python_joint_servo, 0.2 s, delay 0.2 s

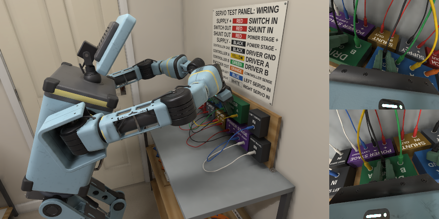R joints 131 19 -97 69 -96 77 -128, 683 -115 174, 43 0 -91, 0 100 0, 11. L joints 128 10 -92 63 -93 70 -122, 684 11 174, 43 -20 -88, -1 97 -23, 11. Torso joints 407. Base. Camera 201 -887 594, 21 89 -41, 96 -26 -7
right.servo_j([2.289, 0.331, -1.685, 1.211, -1.672, 1.346, -2.242])
right.gripper.move(0.011)
left.servo_j([2.233, 0.173, -1.606, 1.092, -1.628, 1.226, -2.125])
left.gripper.move(0.011)
torso.move(0.407)
base.move(0.000, 0.000, 0.000)

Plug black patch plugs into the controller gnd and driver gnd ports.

right.servo_j([2.292, 0.340, -1.688, 1.231, -1.687, 1.335, -2.227])
right.gripper.move(0.026)
left.servo_j([2.238, 0.181, -1.610, 1.114, -1.643, 1.216, -2.109])
left.gripper.move(0.026)
